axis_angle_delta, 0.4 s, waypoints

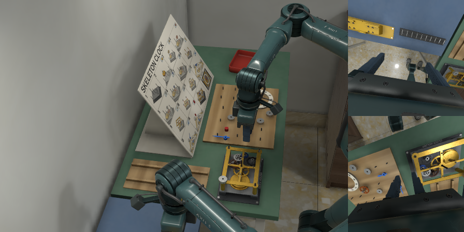R 403 -132 94, -1 -1 -100, 6 100 -1, 30. L 515 307 173, 0 0 -100, 0 -100 0, 110. Base. Camera 323 913 1139, 21 -70 -68, -97 -22 -7

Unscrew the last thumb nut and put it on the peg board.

right position: 3.1 10.0 1.7; rotation: 0.00 -0.01 -1.00 45.5
base: 0.0 0.0 0.0
